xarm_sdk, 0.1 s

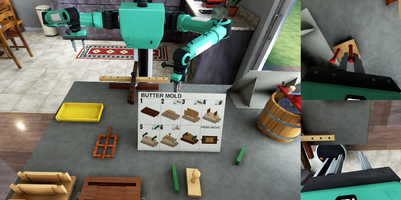R 404 -384 285, 0 0 -100, 15 -99 0, 46. L 641 224 161, 1 0 -100, -85 53 0, 18. Base. Camera 1465 60 787, -76 1 -65, -1 100 2
right.set_servo_cartesian([404.3, -384.0, 284.8, 179.9, 0.1, 8.7])
right.set_gripper_position(355)
left.set_servo_cartesian([641.5, 223.8, 160.6, -179.8, 0.5, -121.9])
left.set_gripper_position(140)
base.move(0.0, 0.0, 0.0)

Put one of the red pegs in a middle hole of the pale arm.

right.set_servo_cartesian([404.1, -384.5, 284.5, 179.9, 0.0, 8.7])
left.set_servo_cartesian([622.8, 186.4, 190.1, -180.0, 0.4, -121.9])
left.set_gripper_position(126)
base.move(-0.1, 0.0, 0.0)
